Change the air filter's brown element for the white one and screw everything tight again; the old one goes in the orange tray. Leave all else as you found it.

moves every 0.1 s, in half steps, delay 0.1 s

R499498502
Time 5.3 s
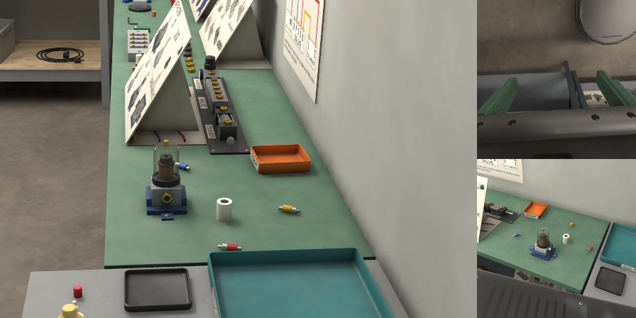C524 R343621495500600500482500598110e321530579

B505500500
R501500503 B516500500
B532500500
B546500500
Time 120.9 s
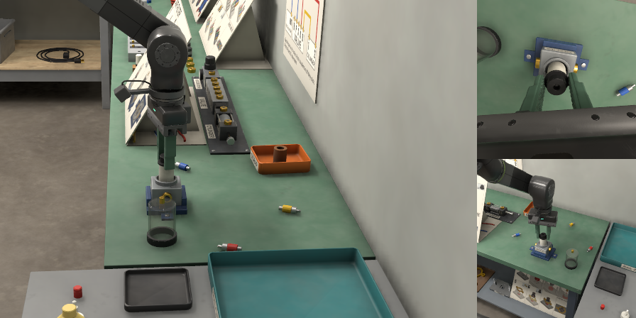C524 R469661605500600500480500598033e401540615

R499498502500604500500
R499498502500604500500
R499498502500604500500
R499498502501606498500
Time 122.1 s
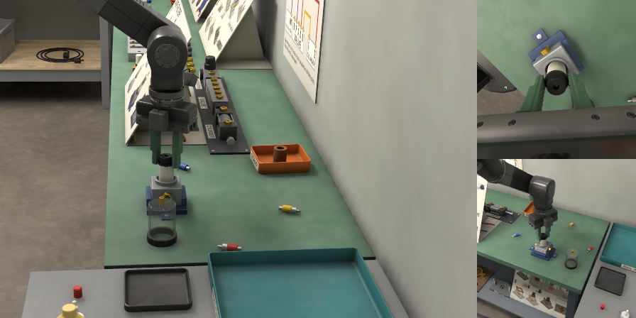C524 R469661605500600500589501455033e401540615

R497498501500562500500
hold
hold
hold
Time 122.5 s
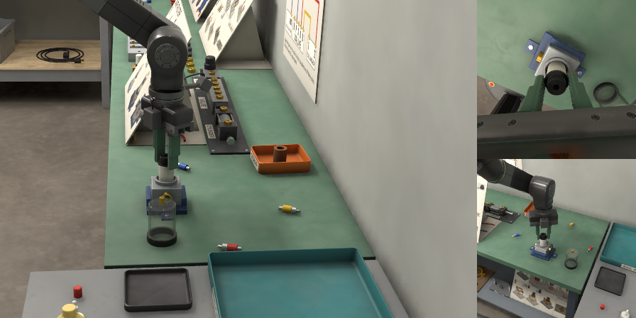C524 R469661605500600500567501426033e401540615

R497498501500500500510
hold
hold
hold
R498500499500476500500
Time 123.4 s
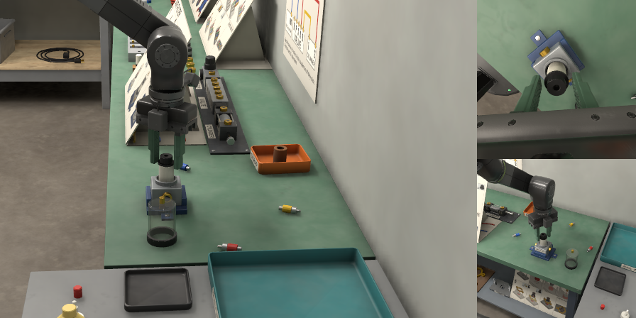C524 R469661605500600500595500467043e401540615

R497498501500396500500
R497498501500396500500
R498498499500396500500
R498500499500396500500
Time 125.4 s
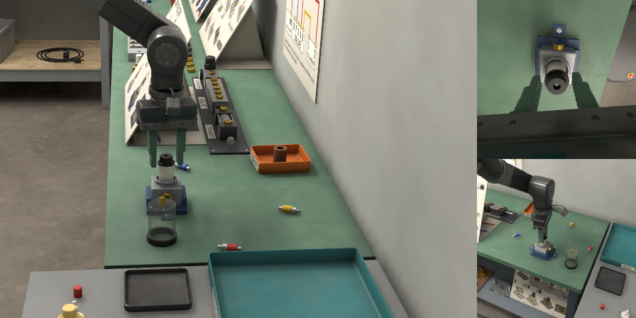C524 R469661605500600500408500460043e401540615

R498498499500396500500
R498500499500396500500
R497500501500396500500
R497498501500420500500
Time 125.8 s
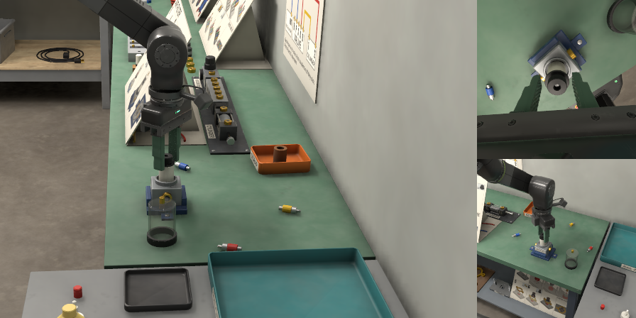C524 R469662605500600500472500404043e401540615

R498498499500460500500
hold
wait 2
R497498501500502500460
R497498501500502500460
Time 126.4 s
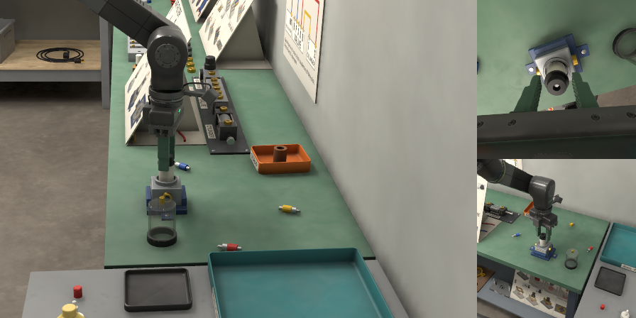C524 R469661605500600500489500401043e401540615

R497498501501500498460
R499498502501500498467
hold
hold
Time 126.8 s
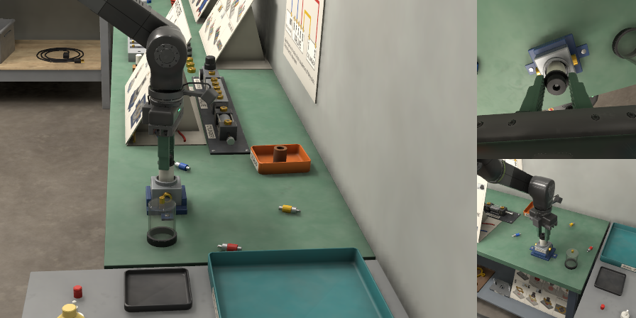C524 R469661605500600500488500401033e401540615

R499498502500524500500
R499498502500568500500
R499498502500600500500
R499498502500610500500
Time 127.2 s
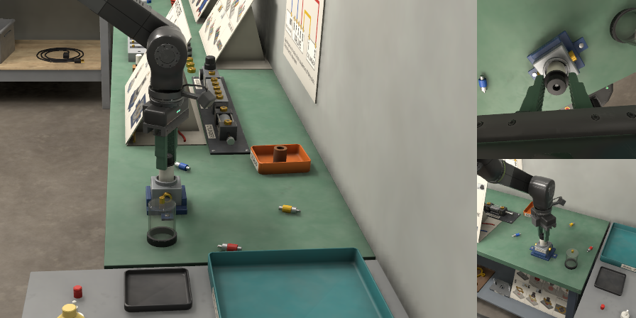C524 R469661605500600500457500410033e401540615

R499498502500612500500
R499498502500612500500
R499498502500612500500
R499498502500612500500
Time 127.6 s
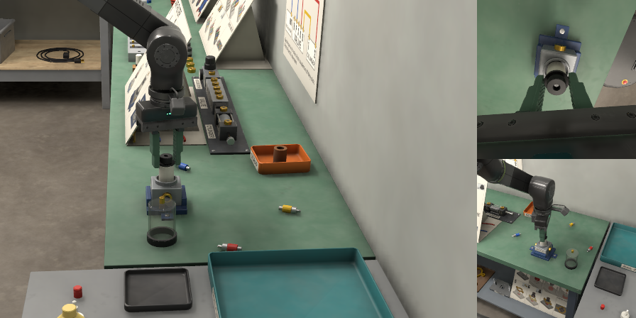C524 R469662605500600500405500470033e401540615

R499498502500612500500
R499498502500612500500
R499498502500612500500
R499498502500612500500
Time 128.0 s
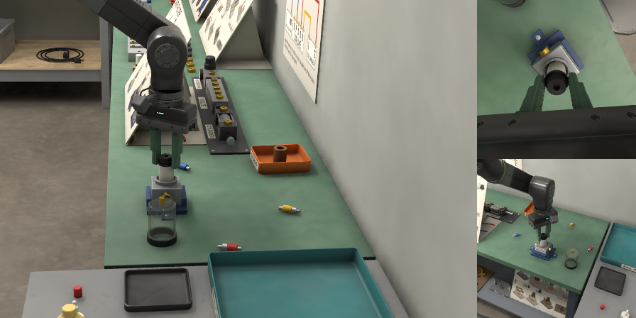C524 R469662605500600500413500549033e401540615

R499498502501612498500
R499498502501612498500
R499498502500612500500
R499498502500612500500
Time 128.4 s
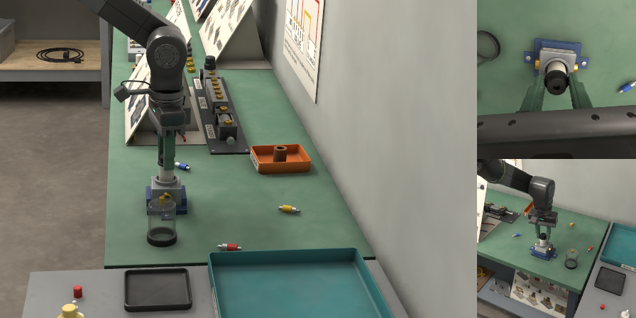C524 R469662605500600500487500599033e401540615

R499498502500612500500
R499498502498612499500
R499500502500612500500
R499500502500612500500
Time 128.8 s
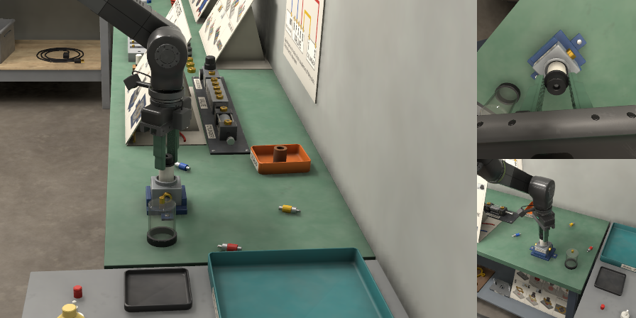C524 R469662605500600500556500583033e401540615

R499500502500612500500
R499500502500612500500
R499500502500604500500
R499498502500594500500
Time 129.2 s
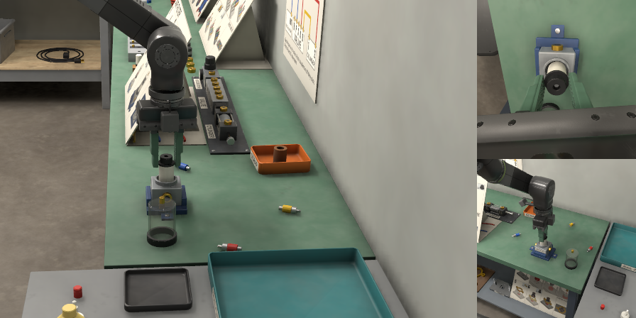C524 R469662605499600500599501516033e401540615

R500498500501586498500
R498498499501582498500
R498498499500584500500
R498498499500584500500
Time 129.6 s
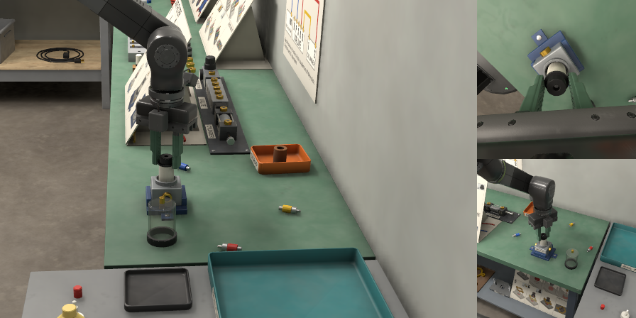C524 R469662605500600501590500456034e401540615

R498498499498564499500
R498498499498532499500
R497500501500510500500
hold
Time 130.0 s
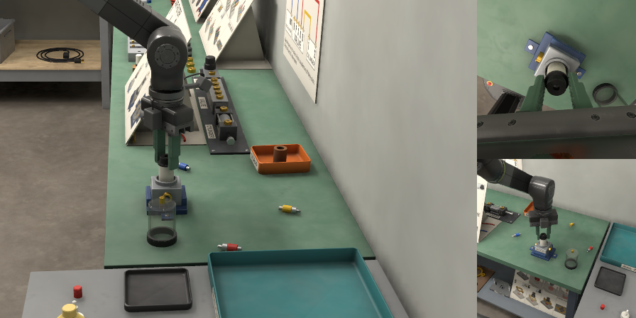C524 R469662605500600500568500427032e401540615

hold
R497500501500502500538
hold
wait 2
R498498499
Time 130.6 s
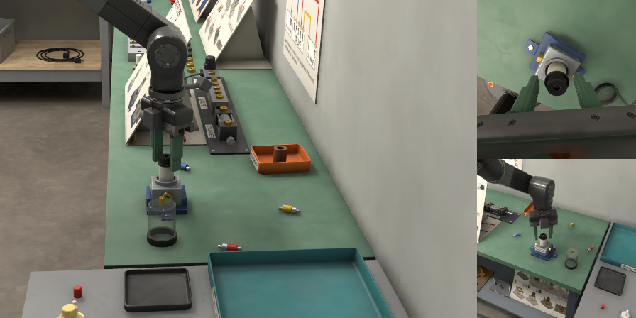C524 R469662605500600500567500426060e401540615

hold
R498486499500492500500
R498464499500476500500
R497450490500464500500
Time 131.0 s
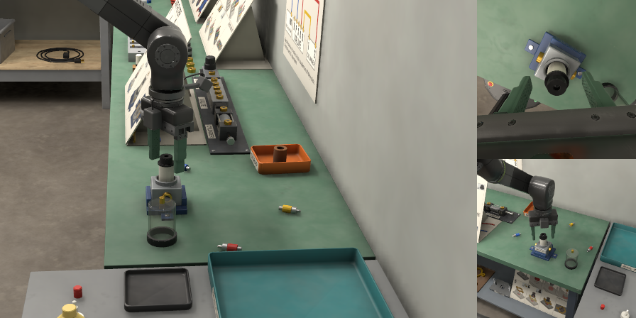C524 R469661605500600500569500427070e401540615

R498450471500462500500
R501464447500462500500
R502480423500460500500
R501494410500460500500
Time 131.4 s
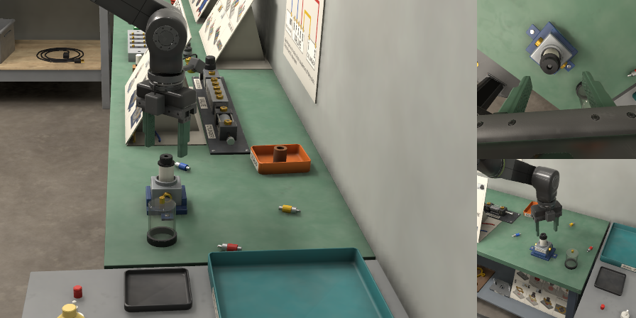C524 R469651597500600500588500452070e396537610

R501502404500462500500
R503508409500462500500
R502520417500460500500
R501528436498460499500
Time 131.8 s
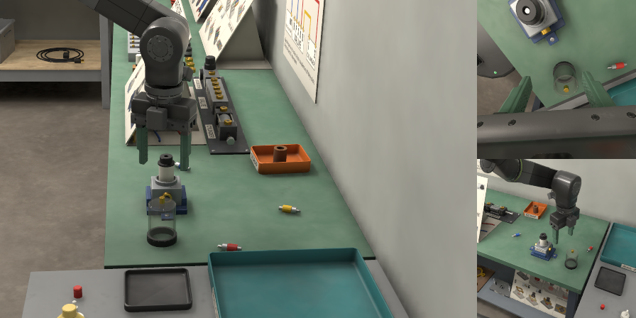C524 R470652579500600501597500476070e399539604

R498534461498462499500
R498526484498470499500
hold
R497500501
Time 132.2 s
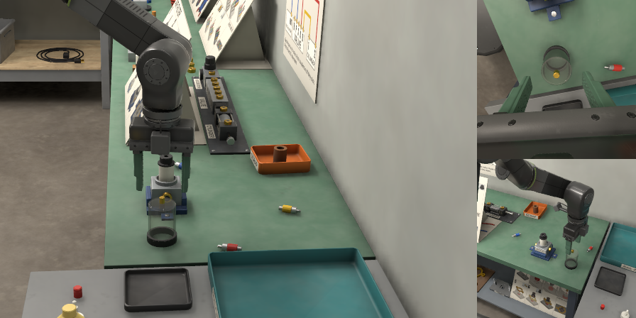C524 R470658570500600500600500503070e404542599

R497498501500500500500
hold
hold
R497522503500484500500
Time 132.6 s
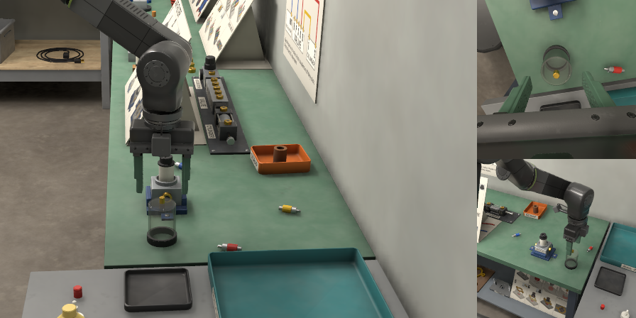C524 R470659570500600500600500504070e404542599

R497548503500468500500
R499566504500462500500
R499570502501460498500
R497556501501460498500
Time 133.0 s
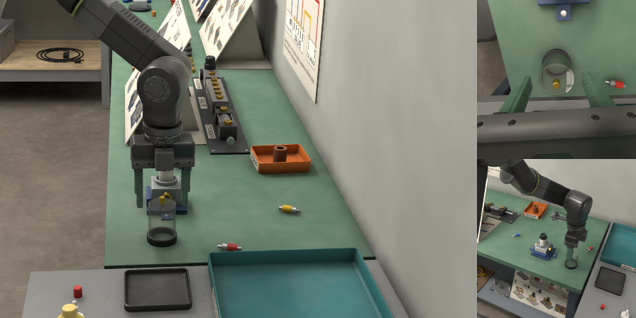C524 R470667570499600500597500523070e409545598

R497536501498464499500
R497514501498478499500
R497504501
hold
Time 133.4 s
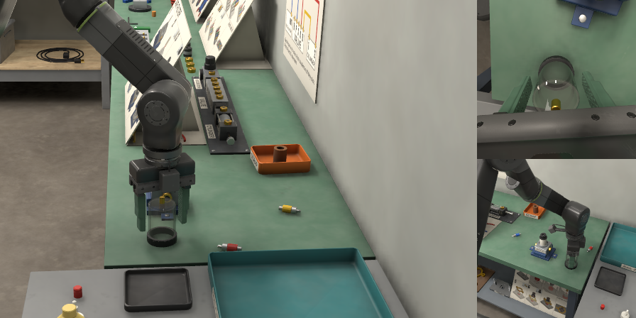C524 R470676570500600500589500546070e414549597

hold
R499498502500500500460
R499498502500500500460
R497498501500500500460
hold
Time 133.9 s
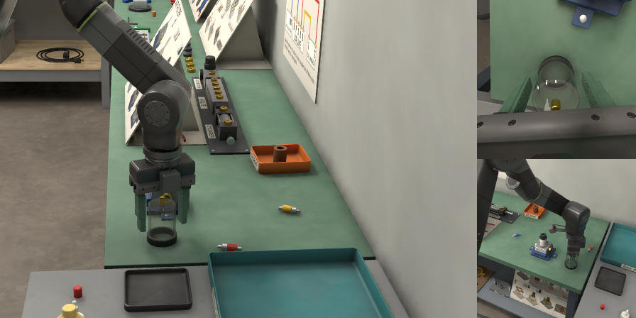C524 R470676570500600500589500546070e414549597

R497498501500500500460
R497498501500500500460
R499494502500500500490
R497474501500500500490
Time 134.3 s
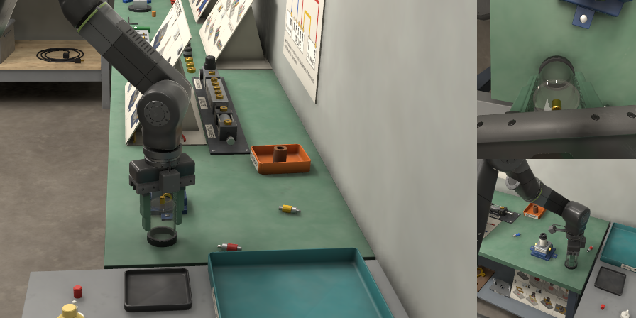C524 R470676570500600500589500546050e414549597

R497450501501498498490
R498426506501484498500
R498410512500470500500
R498404527499462502500
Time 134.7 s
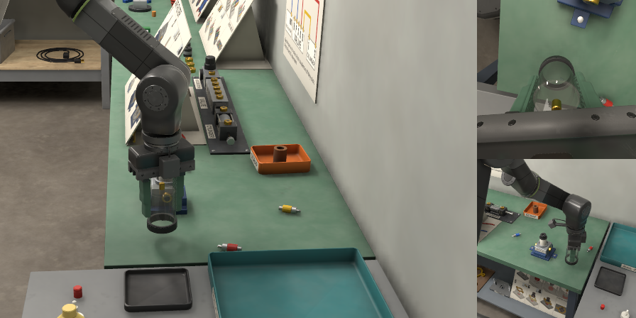C524 R470667570500600500586499550050e408545599

R497410540500460500500
R497422559500460500500
R493436572500462500500
R495456586500462500500
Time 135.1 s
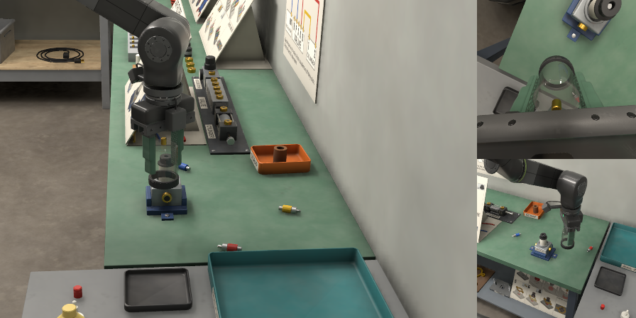C524 R470648578500600500568500573050e397538604

R494472592500462500500
R493490590500462500500
R495504580502460501500
R496520554502460501500
